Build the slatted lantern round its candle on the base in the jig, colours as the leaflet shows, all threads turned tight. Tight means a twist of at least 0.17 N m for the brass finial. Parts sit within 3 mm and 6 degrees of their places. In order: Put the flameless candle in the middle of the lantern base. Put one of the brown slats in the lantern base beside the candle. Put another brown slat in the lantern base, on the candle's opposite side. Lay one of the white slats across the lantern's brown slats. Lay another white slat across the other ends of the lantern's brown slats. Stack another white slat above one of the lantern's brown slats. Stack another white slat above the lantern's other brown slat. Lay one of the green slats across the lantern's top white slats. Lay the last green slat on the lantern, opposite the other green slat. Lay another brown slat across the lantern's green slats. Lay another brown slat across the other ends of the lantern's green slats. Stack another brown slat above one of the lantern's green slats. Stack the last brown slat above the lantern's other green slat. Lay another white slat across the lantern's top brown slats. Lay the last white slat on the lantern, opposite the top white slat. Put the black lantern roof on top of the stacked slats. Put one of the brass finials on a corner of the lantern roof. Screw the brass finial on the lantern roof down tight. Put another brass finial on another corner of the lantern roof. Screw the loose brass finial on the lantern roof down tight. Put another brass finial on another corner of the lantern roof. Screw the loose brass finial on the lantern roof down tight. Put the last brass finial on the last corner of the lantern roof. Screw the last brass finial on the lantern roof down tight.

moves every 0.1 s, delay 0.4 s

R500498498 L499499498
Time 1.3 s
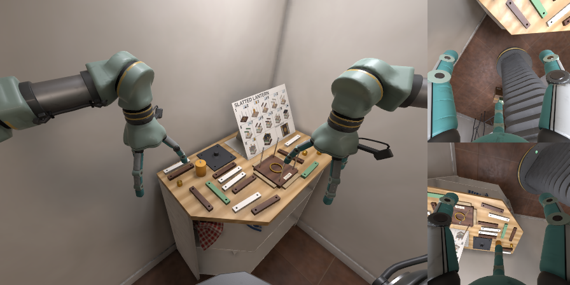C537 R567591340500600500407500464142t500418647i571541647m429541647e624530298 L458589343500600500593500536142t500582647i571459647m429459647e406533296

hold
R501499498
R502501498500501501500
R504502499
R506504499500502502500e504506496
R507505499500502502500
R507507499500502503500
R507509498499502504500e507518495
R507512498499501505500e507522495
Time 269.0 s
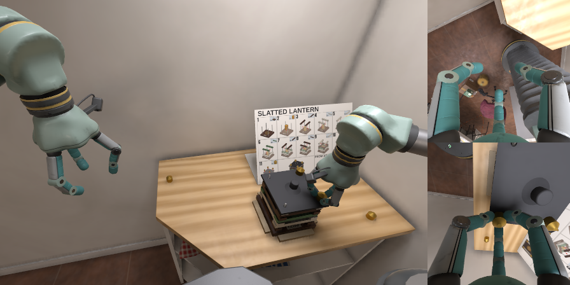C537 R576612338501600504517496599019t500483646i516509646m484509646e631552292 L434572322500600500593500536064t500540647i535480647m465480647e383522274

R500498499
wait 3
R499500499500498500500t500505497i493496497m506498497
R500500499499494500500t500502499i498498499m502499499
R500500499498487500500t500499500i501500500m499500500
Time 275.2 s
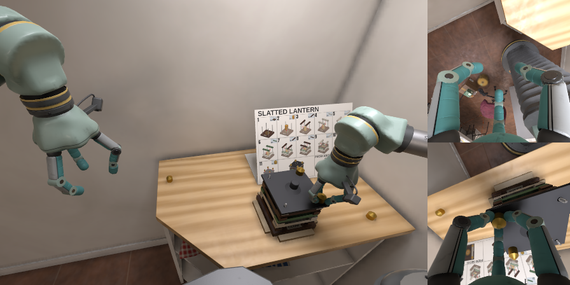C537 R576613338500600500422500563019t500483647i515510646m484509647e631552292 L434572322500600500593500536064t500540647i535480647m465480647e383522274

R499498499500434500500
R499498498500435500500
R499498498500435500500
R499498499501435500500
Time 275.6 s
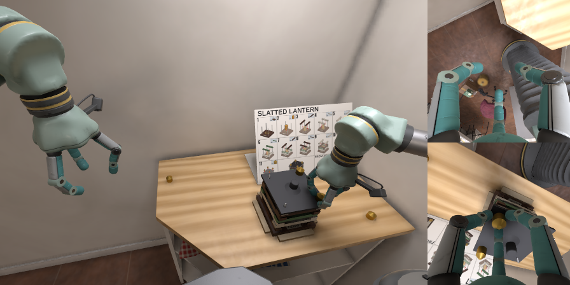C537 R576613338500600500402500481028t500478647i519512647m481511647e631552293 L434572322500600500593500536064t500540647i535480647m465480647e383522274

R500499499501434500500
R500499499501435500500
R500498499500435500500
R499498498500435499500
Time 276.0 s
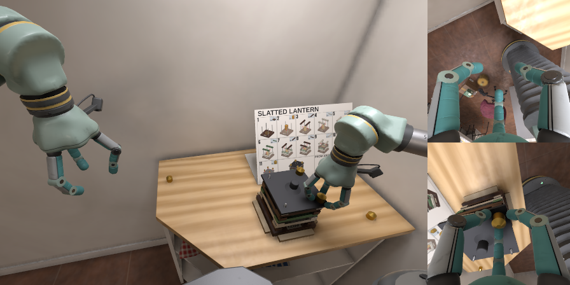C537 R576613338500600500448500414032t500476647i521512647m479512647e631552293 L434572322500600500593500536064t500540647i535480647m465480647e383522274

R499498498500434499500
R499498499500434500500
R500499499500435500500
R500499499500435500500
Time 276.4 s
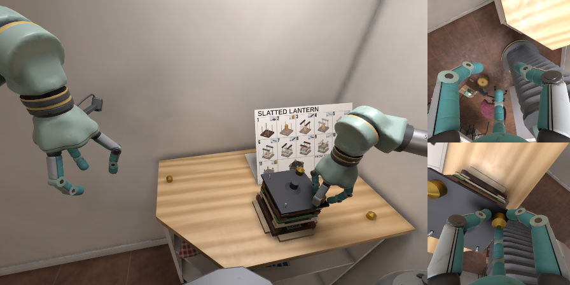C537 R576613338500600500529500404032t500476647i521512647m479512647e631551293 L434572322500600500593500536064t500540647i535480647m465480647e383522274

R500498498500435500500
R500498498500435500500
R500499498500435500500
R499499499500435500500
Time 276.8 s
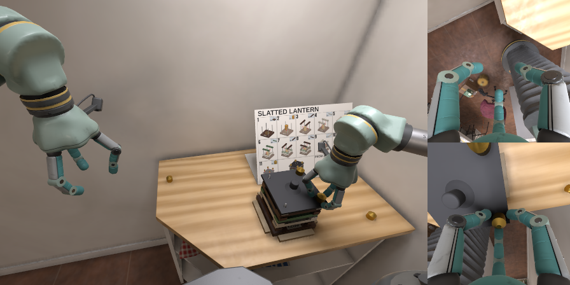C537 R576613338500600500591500458032t500476647i521512647m479512647e630552293 L434572322500600500593500536064t500540647i535480647m465480647e383522274

R499498499500435500500
R499498499500434500500
R500498499500434500500
R500499499500438500500
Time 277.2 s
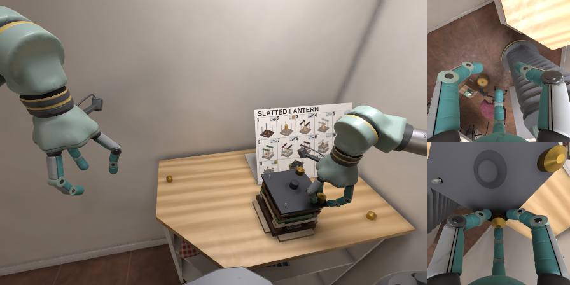C537 R576613338500600500592500539032t500476647i521512647m479512647e630551293 L434572322500600500593500536064t500540647i535480647m465480647e383522274

R500499498500458500500
hold
hold
hold
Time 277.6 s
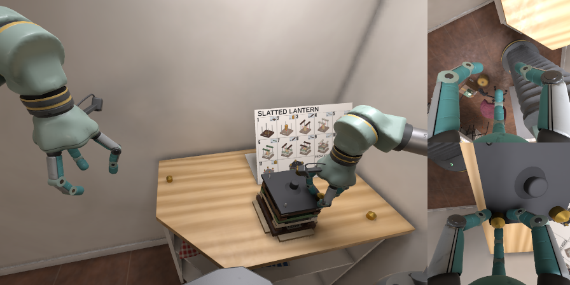C537 R576613338500600500532500595032t500476647i521512647m479512647e630551293 L434572322500600500593500536064t500540647i535480647m465480647e383522274

R499498499500500500500t500505500i497498500m505497500
Ri496497500
Rt500505500i496497500m505497500
R500499498t500503500i496497500m506497499
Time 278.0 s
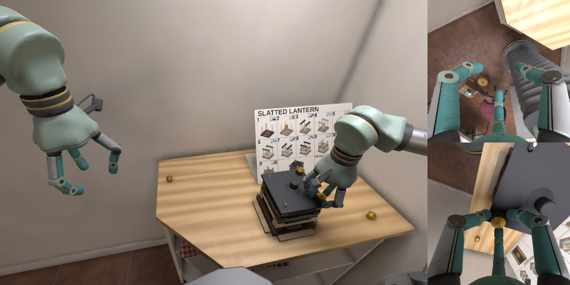C537 R576613338500600500496500600032t500476647i521512647m479512647e630551293 L434572322500600500593500536064t500540647i535480647m465480647e383522274

Rt500500499i495498500m505497499
Rt500502499i498499500m502499499
Rt500508497i493496497m508495496
Rt500512495i488493493m513491492
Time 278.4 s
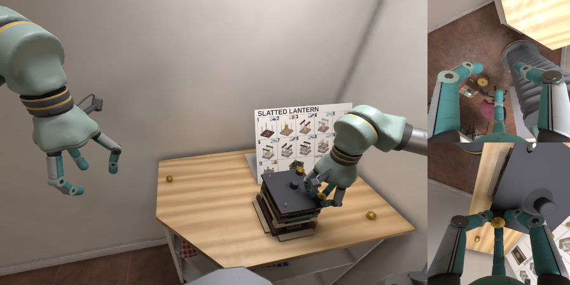C537 R576613338500600500496500600024t500480647i518510647m483510647e630551293 L434572322500600500593500536064t500540647i535480647m465480647e383522274

R500499498500504500500t500512495i488493493m514491492
R500498499500522500500
R499498499500543500500
R499498499501557500500
R499498499501561500500
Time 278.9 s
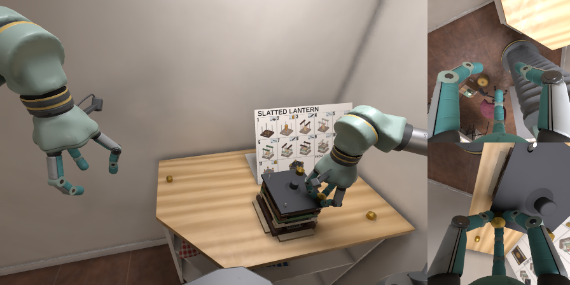C537 R576613338500600500496500600019t500482646i514508646m485509647e630551293 L434572322500600500593500536064t500540647i535480647m465480647e383522274

R499498499501561500500t500513494i487492492m515489491
R499498499500561500500t500511495i489493493m513490492
R499498499500562500500t500512494i487492492m515489491
R499498499500562500500t500514494i486491491m516488490
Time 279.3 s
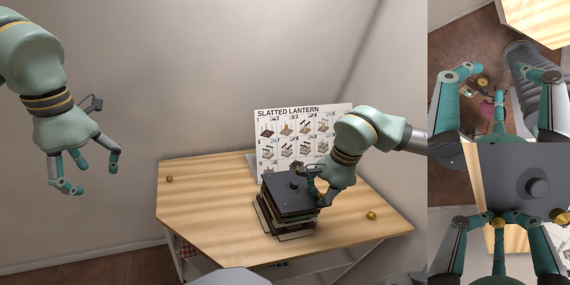C537 R576613338500600500548500588019t500482646i514508646m486509647e630551293 L434572322500600500593500536064t500540647i535480647m465480647e383522274

R499498499501562500500t500515493i484489490m518487488
R499498499501562500500
R499498499501562500500m518486488
R499498499501562500500
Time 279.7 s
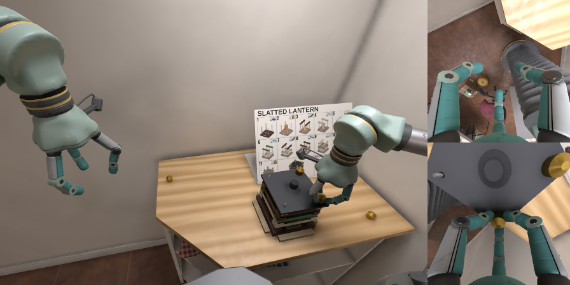C537 R576613338500600500596500528018t500482646i514509646m485509647e630551293 L434572322500600500593500536064t500540647i535480647m465480647e383522274

R499498500501561500500
R499498500500561500500
R499498500500562500500
R499498499500562500500
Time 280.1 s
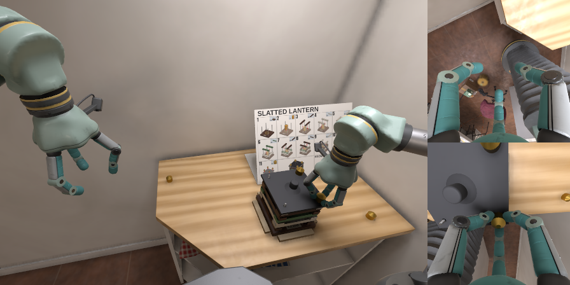C537 R576613338500600500587500451018t500483646i514509646m486510646e630551293 L434572322500600500593500536064t500540647i535480647m465480647e383522274

R499498499501562500500
R499498500501562500500
R500498500501562500500
R500498500500562500500
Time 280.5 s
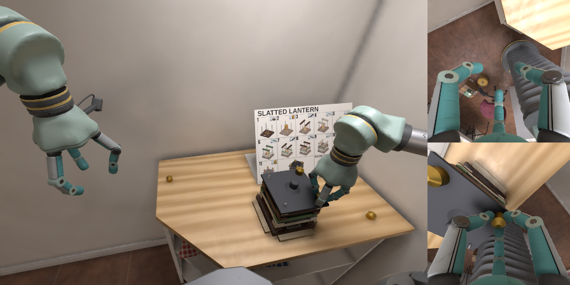C537 R576613338500600500526500404018t500483646i514509646m486509646e630551293 L434572322500600500593500536064t500540647i535480647m465480647e383522274

R500498499500562500500
R500498499500562500500
R500498499500562500500
R500498499500562500500
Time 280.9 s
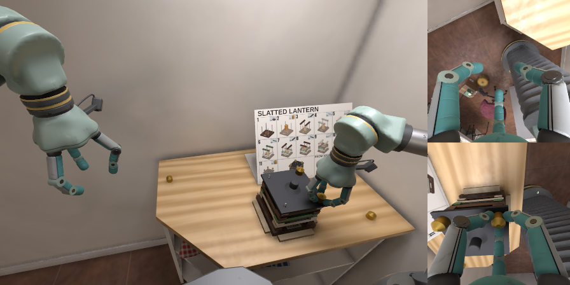C537 R576613338500600500450500414018t500483646i514508646m486509646e630551293 L434572322500600500593500536064t500540647i535480647m465480647e383522274

R500499499500562500500
R500499499500562500500
R500498499500561500500m517485489
R500498499500558500500
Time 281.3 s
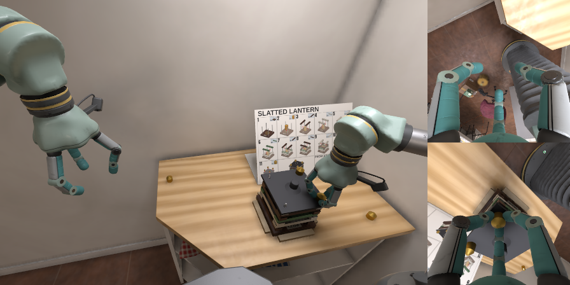C537 R576613338500600500403500475018t500482646i514508646m486509646e630551293 L434572322500600500593500536064t500540647i535480647m465480647e383522274

R500498498500540500500
Rt500513494i486491492m514487491
Rt500510496i489492494m511489493
hold
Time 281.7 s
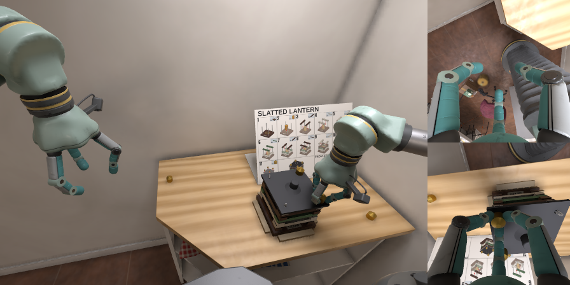C537 R576613338500600500414500551018t500482646i514508646m486509646e630551293 L434572322500600500593500536064t500540647i535480647m465480647e383522274

hold
R500499498500494500500t500506498i494496497m506494497
R500499498500486500500t500501500i499500500m501500500
R500499498500468500500t500499500i501501500m499501500
R500499498500450500500t500497500i503501500m498502500
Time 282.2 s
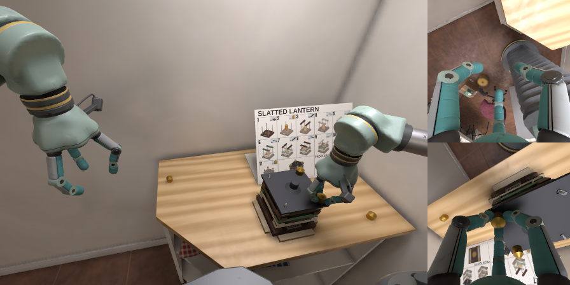C537 R576613338500600500430500571019t500482647i514508646m485509647e631551293 L434572322500600500593500536064t500540647i535480647m465480647e383522274

R500499499500439500500t500496499i504500499m497502499
R500498499501435500500t500495499i505501499m496503499
R500498499501435500500t500497500i504501500m496502500
R499498498500434500500
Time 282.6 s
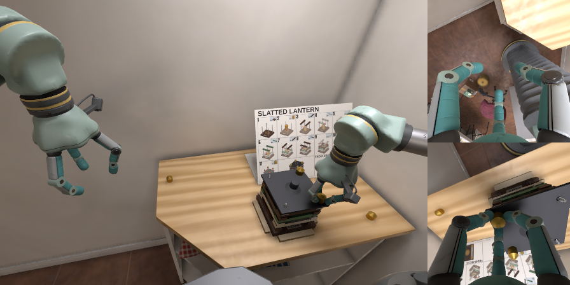C537 R576613338500600500418500557021t500481647i515510647m484509647e631551293 L434572322500600500593500536064t500540647i535480647m465480647e383522274

R499499498500435499500i501501501
R499499499500435500500
R500499499500435500500
R500498499500434500500
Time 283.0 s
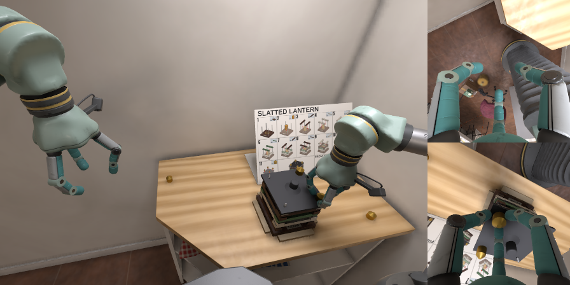C537 R576613338500600500400500491029t500477646i519511646m481511646e630551293 L434572322500600500593500536064t500540647i535480647m465480647e383522274

R500498498501434500500
R500498498501435500500e500504502
R500498498500435500500
R500498499500435500500
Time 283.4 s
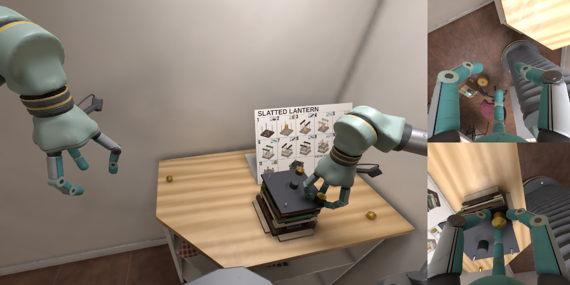C537 R576613338500600500448500414032t500476647i521512647m479512647e630551293 L434572322500600500593500536064t500540647i535480647m465480647e383522274

R500498499500435500500
R500499498500435500500
R500499498500435500500
R500498498501434500500
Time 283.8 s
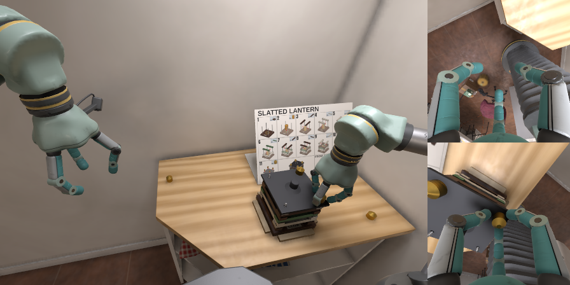C537 R576613338500600500529500404032t500476647i521512647m479512647e630551293 L434571322500600500593500536064t500540647i535480647m465480647e383522274

R500498499501434500500
R500499498500435500500
R499499499500435500500
R499499499500435500500
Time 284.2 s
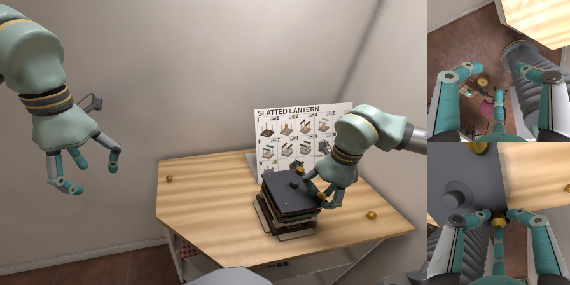C537 R576612338500600500586500448032t500476647i521512647m479512647e630550293 L434571322500600500593500536064t500540647i535480647m465480647e383522274

R500498499500435500500
R500498498500435500500
R500498498500435500500
R500499498501438500500e500505502
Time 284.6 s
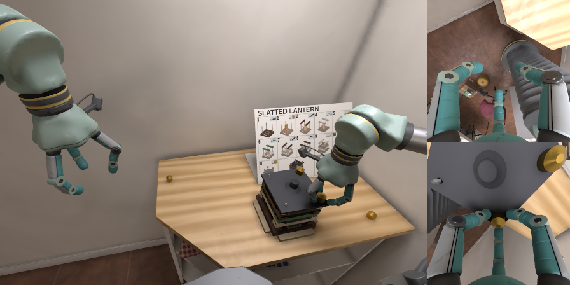C537 R576612338500600500592500539032t500476647i521512647m479512647e630550293 L434571322500600500593500536064t500540647i535480647m465480647e383522274

R500499498501458500500
R500498499500480500500
hold
hold
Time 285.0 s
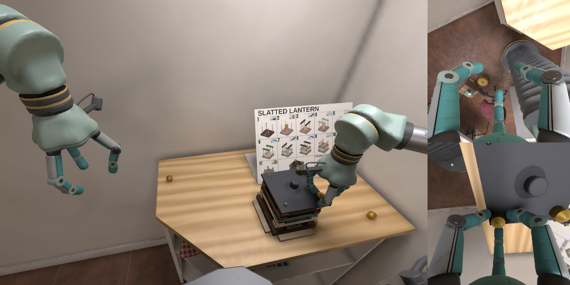C537 R576612338500600500533500594032t500476647i521512647m479512647e630549293 L434571322500600500593500536064t500540647i535480647m465480647e383522274

hold
Rt500505500i496498500m504498500
Ri496497500m505497500
Rt500505500i495497500
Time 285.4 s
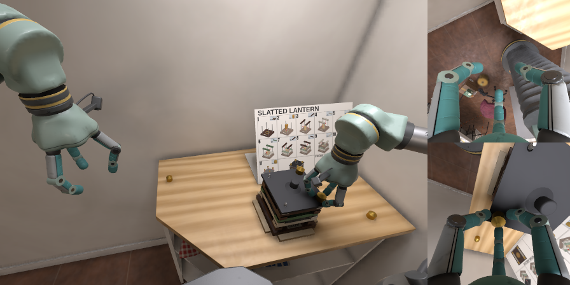C537 R576612338500600500496500600032t500476647i521512647m479512647e630550293 L434571322500600500593500536064t500540647i535480647m465480647e383522274

R500499498t500505500i495497500m505497500
Rt500501500i495497500m505497500
Rt500506497i493496496m507496496
Rt500511494i486492492m513492492
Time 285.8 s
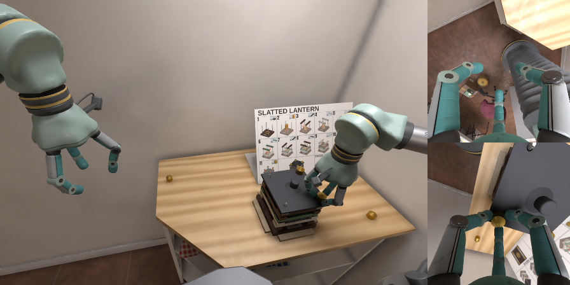C537 R576612338500600500496500600025t500480647i518510647m482510647e630550293 L434571322500600500593500536064t500540647i535480647m465480647e383522274

Rt500516492i482489488m518489488
R499498498501503500500
R499498498501522500500
R500498498500543500500m516490490
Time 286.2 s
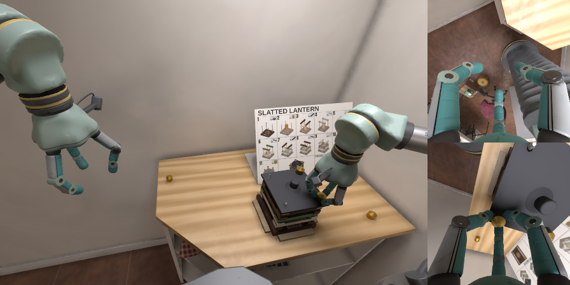C537 R576612338500600500496500600020t500481647i515509647m485509647e630550293 L434571322500600500593500536064t500540647i535480647m465480647e383522274

R500498498500557500500
R499498498500561500500
R499498499500561500500
R499498499500561500500
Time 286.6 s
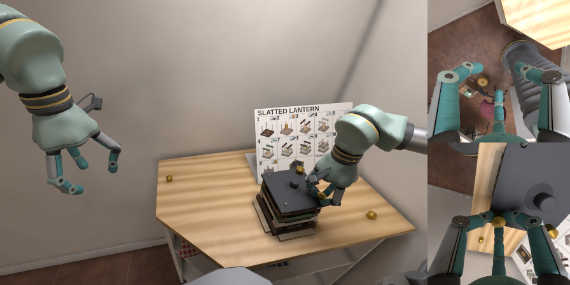C537 R576612338500600500512500599018t500482646i514508646m486509646e630550293 L434571322500600500593500536064t500540647i535480647m465480647e383522274

R499498499500562500500
R499498499501562500500
R499498499501562500500
R499498500501562500500
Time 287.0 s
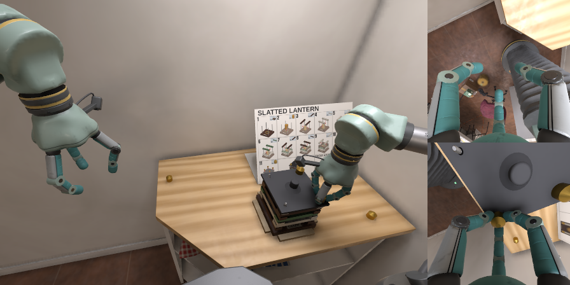C537 R576612338500600500578500563018t500482646i514509646m486509646e630550293 L434571322500600500593500536064t500540647i535480647m465480647e383522274

R499498500500562500500
R500498500500562500500
R500498500500562500500
R500498500501562500500
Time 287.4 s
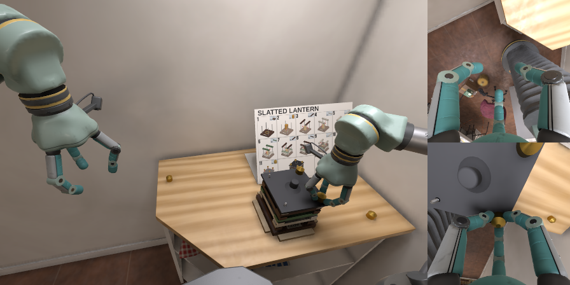C537 R576612338500600500600500499018t500482646i514509646m486509646e630550293 L434571322500600500593500536064t500540647i535480647m465480647e383522274

R500498500501561499500i484488489m517488489
R500498500501561499500
R500498500500562500500
R500498500501562500500
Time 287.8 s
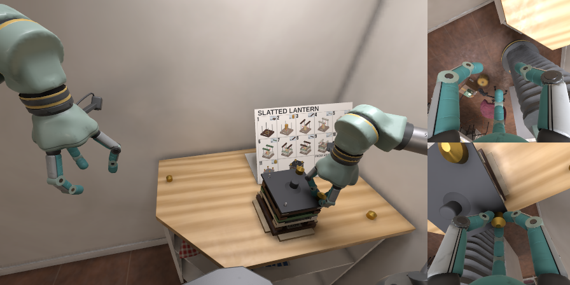C537 R576612338500600500561500421018t500483646i514509646m486509646e630551293 L434571322500600500593500536064t500540647i535480647m465480647e383522274

R501498500501562500500
R501498500501562500500
R501498500500562500500
R501498500500562500500
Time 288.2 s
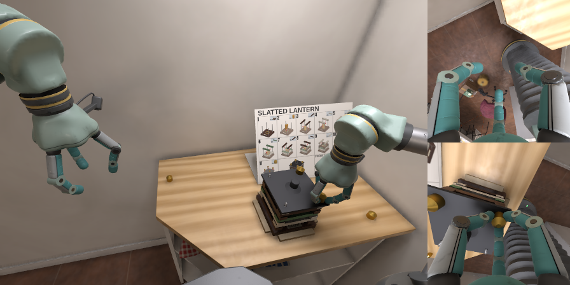C537 R576612338500600500487500401018t500483646i514509646m486509646e630551293 L434571322500600500593500536064t500540647i535480647m465480647e383522274

R501498499500562500500
R501498499501562500500
R501498499500562500500
R501498499500562500500
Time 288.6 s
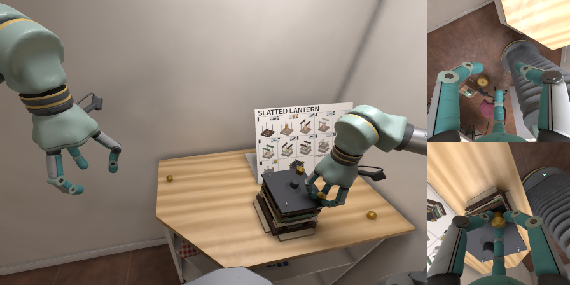C537 R576612338500600500420500439018t500483646i514509646m486509646e631551293 L434571322500600500593500536064t500540647i535480647m465480647e383522274

R500498499500562500500
R500498499500558500500
R500498498500540500500
hold
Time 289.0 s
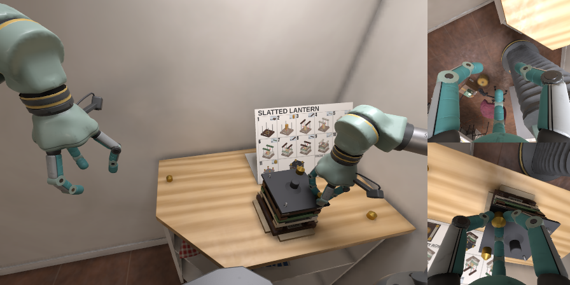C537 R576613338500600500401500514018t500483646i515509646m486509646e631551293 L434571322500600500593500536064t500540647i535480647m465480647e383522274

R500498498
hold
hold
hold
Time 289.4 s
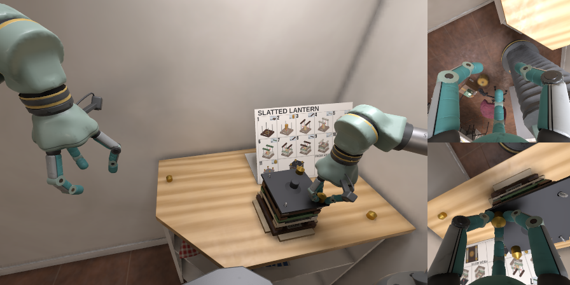C537 R576613338500600500429500570018t500483646i515509646m486509646e630551293 L434571322500600500593500536064t500540647i535480647m465480647e383522274

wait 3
R500498498501495500500t500507497i491494495m508494496
R500498498501486500500t500499500i499500500m501500500
R500498498500467500500t500498500i501501500m499501500
R500498498500450500500t500497500i503501500m498501500
R500498498500439500500t500497500i504500500m497502500
